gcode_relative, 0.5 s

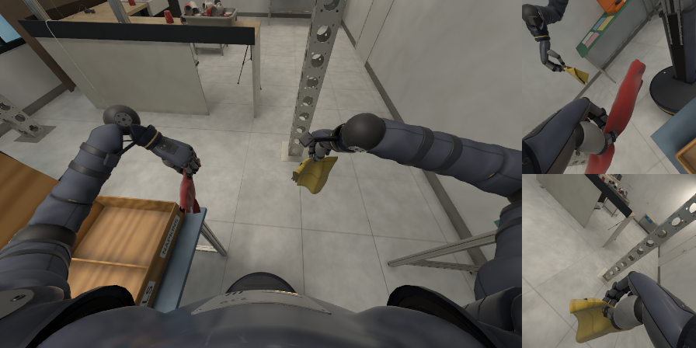R 490 -170 292, 0 0 -100, 99 11 0, 0, tips 15 43 122, 21 57 125, 4 57 125, -13 52 122, -28 54 110. L 467 250 242, 10 2 -99, 21 98 5, 0, tips 18 -42 123, 22 -58 126, 4 -56 125, -13 -52 122, -27 -53 109. Base. Head 0 54. Camera 124 0 715, 58 0 -81, 0 -100 0

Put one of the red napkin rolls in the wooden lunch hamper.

T1 G91 G1 X0.0 Y0.0 Z0.0 A0.0 B0.0 C0.0 S0.4
M100 (base) 0.8 0.0 1.3
